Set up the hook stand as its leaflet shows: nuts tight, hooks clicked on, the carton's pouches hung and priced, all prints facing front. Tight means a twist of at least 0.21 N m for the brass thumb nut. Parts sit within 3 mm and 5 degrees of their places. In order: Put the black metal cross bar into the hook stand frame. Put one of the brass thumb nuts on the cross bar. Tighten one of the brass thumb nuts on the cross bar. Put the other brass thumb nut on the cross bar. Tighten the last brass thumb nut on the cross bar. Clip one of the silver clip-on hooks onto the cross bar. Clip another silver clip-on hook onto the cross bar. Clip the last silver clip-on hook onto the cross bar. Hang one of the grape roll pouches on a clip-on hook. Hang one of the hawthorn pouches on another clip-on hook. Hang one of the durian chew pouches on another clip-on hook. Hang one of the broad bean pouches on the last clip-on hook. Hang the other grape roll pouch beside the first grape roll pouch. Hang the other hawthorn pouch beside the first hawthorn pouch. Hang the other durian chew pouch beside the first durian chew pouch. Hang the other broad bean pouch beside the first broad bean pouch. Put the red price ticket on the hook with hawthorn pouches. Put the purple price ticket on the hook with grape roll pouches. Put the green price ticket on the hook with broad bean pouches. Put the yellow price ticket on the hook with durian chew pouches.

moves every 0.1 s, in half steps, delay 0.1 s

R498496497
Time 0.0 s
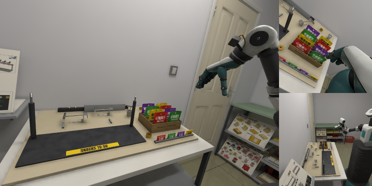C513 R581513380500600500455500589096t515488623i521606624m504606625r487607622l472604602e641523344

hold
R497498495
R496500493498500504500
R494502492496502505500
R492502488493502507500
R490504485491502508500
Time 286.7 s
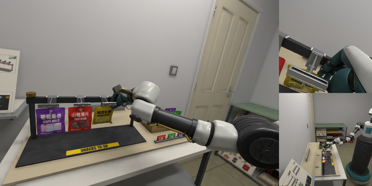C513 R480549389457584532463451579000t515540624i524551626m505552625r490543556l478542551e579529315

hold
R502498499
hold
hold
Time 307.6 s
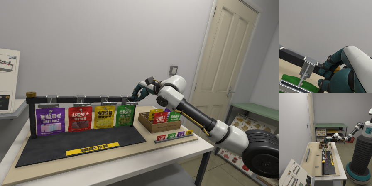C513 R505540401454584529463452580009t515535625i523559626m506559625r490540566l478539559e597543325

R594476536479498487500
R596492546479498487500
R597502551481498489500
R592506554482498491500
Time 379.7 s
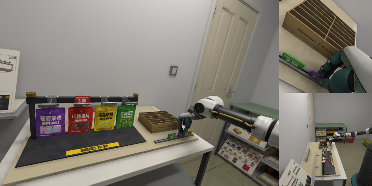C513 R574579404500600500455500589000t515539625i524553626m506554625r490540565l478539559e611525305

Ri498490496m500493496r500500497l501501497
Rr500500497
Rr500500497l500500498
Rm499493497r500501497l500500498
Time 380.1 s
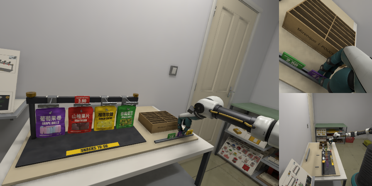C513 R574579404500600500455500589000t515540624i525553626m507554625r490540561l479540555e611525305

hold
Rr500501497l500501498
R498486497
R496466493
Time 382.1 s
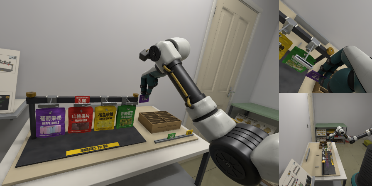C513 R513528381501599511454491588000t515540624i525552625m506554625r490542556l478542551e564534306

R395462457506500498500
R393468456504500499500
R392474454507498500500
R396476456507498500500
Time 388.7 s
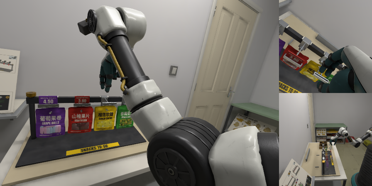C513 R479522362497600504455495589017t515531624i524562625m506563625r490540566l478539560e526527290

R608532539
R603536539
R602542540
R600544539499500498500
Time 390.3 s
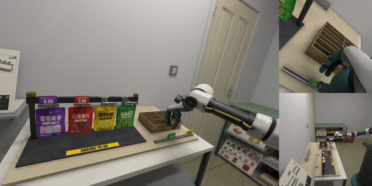C513 R554567393500600500454500589017t515531624i524562625m506563625r490540566l478539560e610527305

R519514507
hold
hold
hold
hold
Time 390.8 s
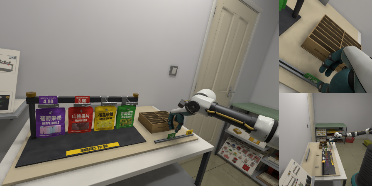C513 R559571396500600500454500589017t515531624i524562625m506563625r490540566l478539560e612526304

hold
R498498497
hold
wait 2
R503510498500502500500
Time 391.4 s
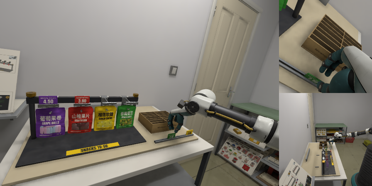C513 R559572396500600500454500589017t515531624i524562625m506563625r490540566l478539560e611527304

R504524499500504500500
R503532498500504500500
R499526498
R501514497
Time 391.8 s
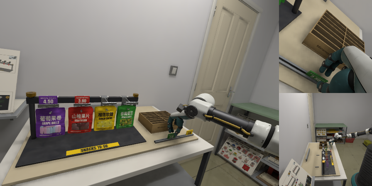C513 R559576396500600500456500590017t515531624i524562625m506563625r490540566l478539560e610529303

hold
hold
Rt500505500i500497500m500496500
hold
Rt500505500i500497500m500495500
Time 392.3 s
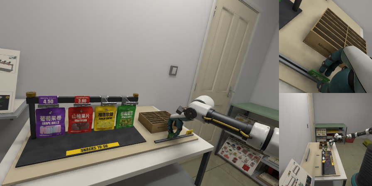C513 R559579396500600500456500590015t515532624i524562625m506562625r490540566l478539560e609531303

Rt500504500i500496500m500495500
Rt500504500m500495500
Rt500504500i500496500m500495500
Rt500504500i500496500m500495500
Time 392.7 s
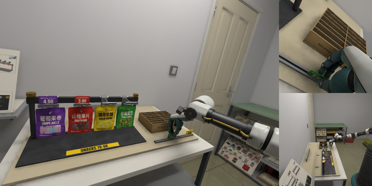C513 R559579396500600500456500590003t515538624i524557625m506555625r490540566l478539560e609531303

Rt500499500i500496501m500500499
Ri500496500m500501499
Rt500506498i499499499m500496498
Rt501515496i499497498m500493498r500500498l501500498
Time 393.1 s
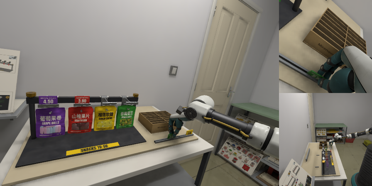C513 R559578396500600500456500590002t515537625i524553626m506555625r490540566l478539560e609531303

Rt502520493i498495497m499491497r500500497
Rt502519493i498493497m499490496r500500497l501500497
Ri498492497m499489495r500500497
R498488497r500500497l501500498
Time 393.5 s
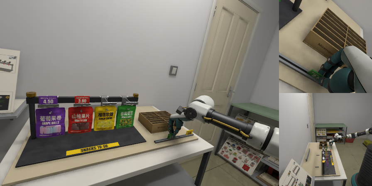C513 R559578396500600500456500590000t515541624i523554625m506554626r490540564l479539558e609531303

R498468497t502517493r500500497l501500498
R494440494502500499500
R484414491504500499500r500501497l500500498
R471398488509500499500
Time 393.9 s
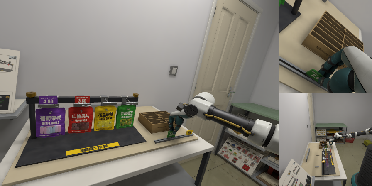C513 R559573396500600500456500590000t516540624i523554625m508553626r490540560l479539555e611528304

R458392485509498499500r500501497l500500498
R444396482509498499500
R435400481509498499500
R426410480512498499500r499501499l500501499
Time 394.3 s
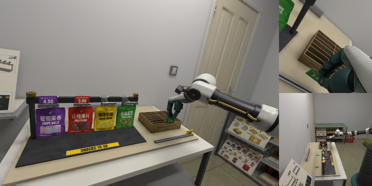C513 R551553394501600506455495589000t516540624i523554625m508553626r490541557l479539552e611522307

R420416477512498499500
R414424476511498498500
R406430474511498498500i499493497r500502499l500501499
R402440472511498498500
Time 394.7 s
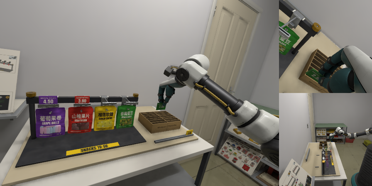C513 R535536390501599514454488588000t516540624i523554625m508553626r490542556l478540552e592530309

R396450471513498498500
R397464472513498498500
R400480473515498497500
R423496479513498498500t501517494m498489494l500501500
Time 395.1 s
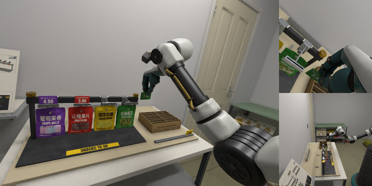C513 R515526385502598522453481586000t516540624i524554625m508553626r490543556l478541551e563535306

R454514485509498499500
R482518495
R496512498503500501500
hold
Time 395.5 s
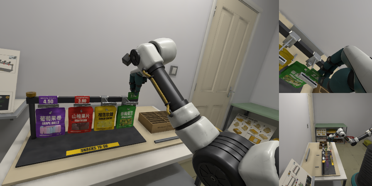C513 R503528383503596528451477584000t516540625i524554625m508552626r490543556l478542551e552537300

hold
hold
hold
hold
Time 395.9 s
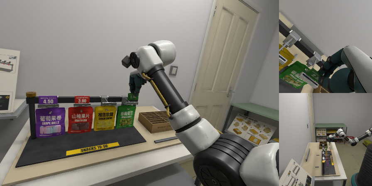C513 R503529383502596529452476584000t516540625i524554625m508552626r490543556l478542551e552538300

hold
R502494496
hold
hold
hold
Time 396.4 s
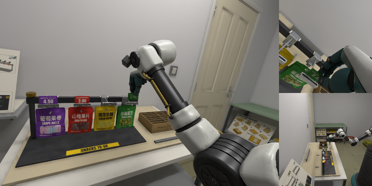C513 R503528383502596529452476584000t516540625i524554625m508552626r490543556l478542551e552538300

R499498498501494494500
R496500498504488488500
R496502498503490491500i498494497m497488493
R498504497
R501504497
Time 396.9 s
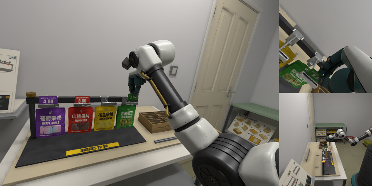C513 R503529383506595531446477581000t516540625i524554625m506552625r490543556l478542551e551538299

R502502496i498492497m502492495
R503500493
R503500493
R499500496496500498500
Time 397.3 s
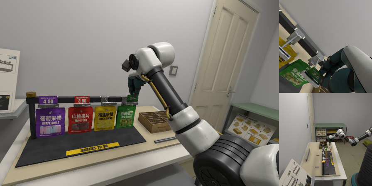C513 R503531383506595531446477581000t517541625i523555625m506551625r490543556l478542551e552538299

R496502498492500496500t499516494m498491495
R493502500489500495500
R494502502488502496500
R498500504484500501500
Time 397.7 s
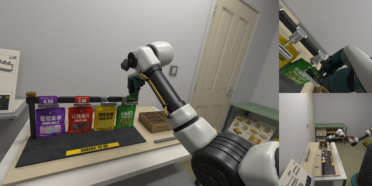C513 R503531383508596526445482582000t517540625i523556625m505551624r490543556l478542551e550537300

R503502505480500506500t499516493m501492496
R507502507478500510500
R507502507479500509500
R506500506484500506500
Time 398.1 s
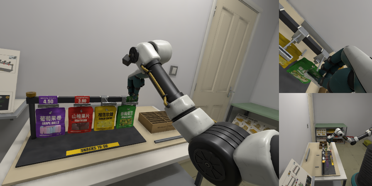C513 R502533384506599515446490583000t516540625i523555625m505551624r490543556l478542551e550532303

R503500501491500504500
Rt498517494i499494498
R502498496
hold
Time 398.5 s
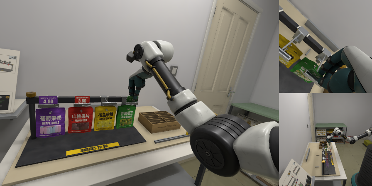C513 R503533385502600506446496584000t516540624i523554625m506552625r490543556l478542551e551529305

hold
hold
R501488497
R499478496502500499500
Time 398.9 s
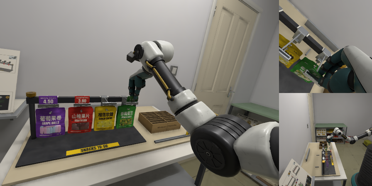C513 R503533385501600506446496584000t516540625i524554625m506552625r490543556l478542551e551529305

R500476493509500499500
R499482488515500497500
R499490488519500497500
R499490488519500497500
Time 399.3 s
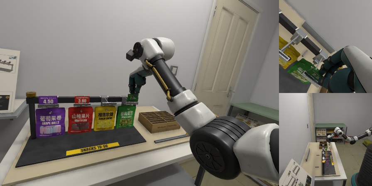C513 R503530385503599511446492584000t516540625i524555625m506552625r490543556l478542551e551530305

R501492490519500497500
R501490490519500497500
R499492491518500498500
R499492491513500498500
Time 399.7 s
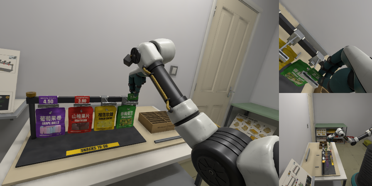C513 R503529384505597524446482582000t516540625i524555625m506552625r490543556l478542551e551535301

R500494493509500499500
hold
Rt497517493i499493497
hold
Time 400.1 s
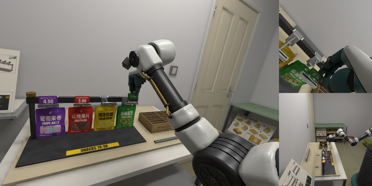C513 R503529383506595531445477581000t516540625i524555625m506552625r490543556l478542551e552537300

hold
R499498498489494495500
R498500501479490490500
R500500500484492491500
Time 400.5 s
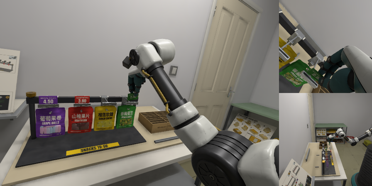C513 R503529383507596527443482580000t515540625i524554625m506552625r490543556l478542551e551536300

R501502497
R501502494
R501502494
R501502494
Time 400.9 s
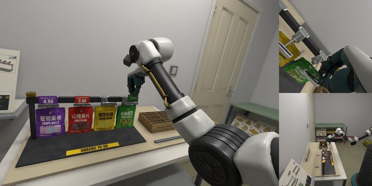C513 R503530383509597522441487579000t515540625i524554625m506552625r490543556l478542551e550533302

R501502494498500501500
R499500496496500498500
R498500497493500497500
R494500499489500495500
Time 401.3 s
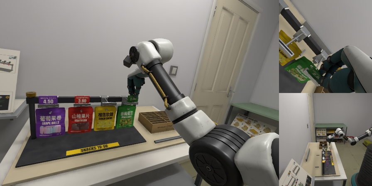C513 R503531383510597520441489580000t515540625i524555625m506552625r490543556l478542551e550534302

R493500500486502497500
R497500502482500502500
R501504504480500506500
R504506507479500509500
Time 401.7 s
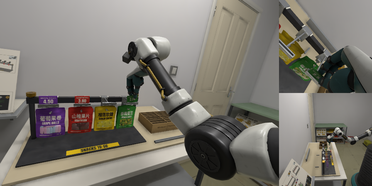C513 R502532383510599510441498581000t515540625i524555625m506551625r490543556l478542551e547529303

R503504508479500509500
R503502505483500507500
R502498503491500504500
R502498499497500502500
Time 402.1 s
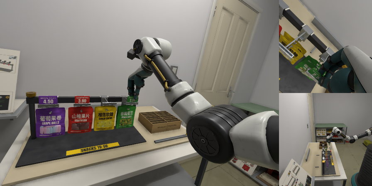C513 R503533385505600497441506581000t515540625i524554625m506552625r490543556l478542551e548524307

hold
hold
R501498497
hold
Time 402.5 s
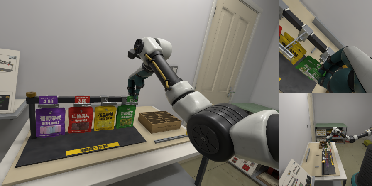C513 R503533385504600496441506580000t515540625i524554625m506552625r490543556l478542551e548523308

Rt499508497i499496499m500495498
Rt499500500i500499500m500499500
R501496497t500498500i500502500m500502500
Rt500497500i500505500m500505500
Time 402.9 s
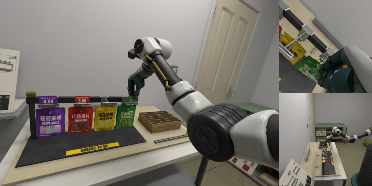C513 R503533385504600496441506581000t515538625i524555625m506552625r490543556l478542551e548523308

Rt500495499i500506500m500507500r500499502l500499501
Rm500506500r500496504l501497503
Rt500498500i500501500r500499505l501497504
Rr500499503l501499505
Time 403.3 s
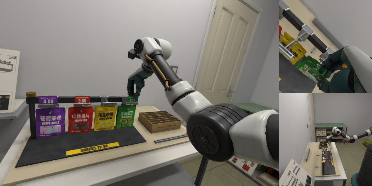C513 R503534385505600496441506580011t515534624i524561625m506559625r490541559l478540553e548523308

Rr500501504l501500503
Rr500500504
Rl500500502
Rr500500502
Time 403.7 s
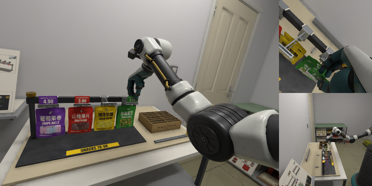C513 R503533385505600496441506580011t515534625i524560625m506560625r490541563l479539557e548523308

Rl500500502
R501494497r500499501
R501478497r500499501
R506460498t500498500i500502501m500503501
R535454505501502502500
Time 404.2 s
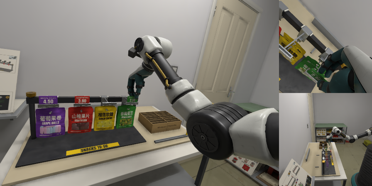C513 R503532385505600496441506580011t515534625i524560625m506560625r490540565l478539559e548523308

R568464515501506502500t500498500i499502500
R593484524501508502500
R603506528501506502500
R604526529501506502500
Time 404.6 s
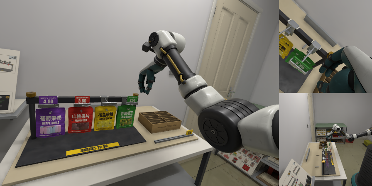C513 R517526389503600497444505583016t515532625i523562625m506563626r490540566l478539559e556521312

R603534528
R597540526501504502500
R596542525503504501500
R593548524503504501500
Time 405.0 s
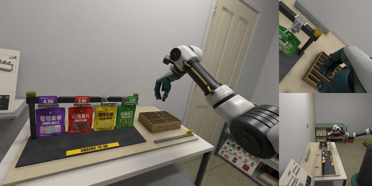C513 R537535396502600497447503584016t515531625i523562625m506563626r490540566l478539559e578523314

R593550524501504502500
R593554524501506502500
R592554523
R589558522501504502500
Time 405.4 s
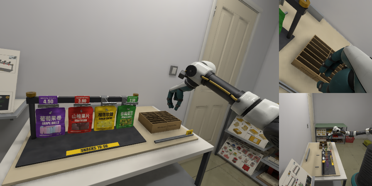C513 R556546402502600498449502586016t515531625i523562625m506563626r490540566l478539559e599521312

R588558523501504502500
R586562524501504502500
R585564523503504501500
R581564520503506501500
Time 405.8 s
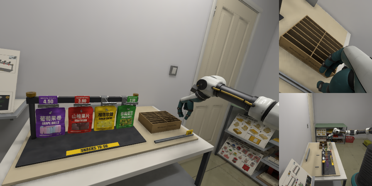C513 R574559407501600498451502587016t515531625i523562625m506563626r490540566l478539559e609517310

R572558517
R553546510
R535532505500502500500
R516514499
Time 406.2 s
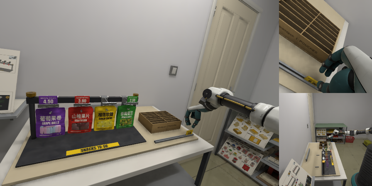C513 R588570411500600499453501588016t515531625i523562625m506563626r490540566l478539559e608518310

R504502495502502499500
hold
hold
hold
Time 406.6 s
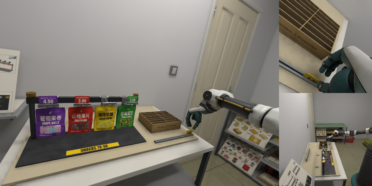C513 R589572412500600500454500589016t515531625i523562625m506563626r490540566l478539559e607519310

hold
hold
R498494494
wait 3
R500510493
R502524492
R500532493
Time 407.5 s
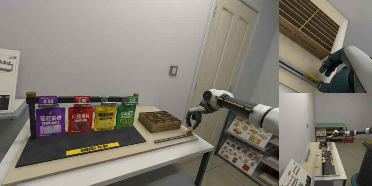C513 R589572412500600500454500589016t515531625i523562625m506563626r490540566l478539559e607519310

R499526496
R498514494
hold
hold
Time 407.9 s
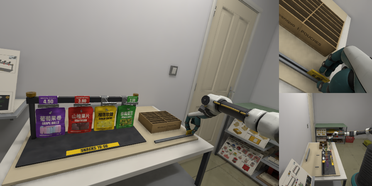C513 R589579411500600500454500589016t515531625i523562625m506563626r490540566l478539559e604521310

Rt500506500i500495500m500494500
hold
Rt500506500i500495500m500494500
Rt500505500i500495500m500494500
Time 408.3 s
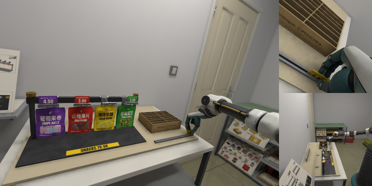C513 R589579411500600500454500589011t515534625i523560626m506560626r490540566l478539559e604521310

Rt500505500i500495500m500494500
Rt500505500i500494500
Rt500506498i500498499m500497498
Rt501513495i499496498m500495496r500500498l501500498
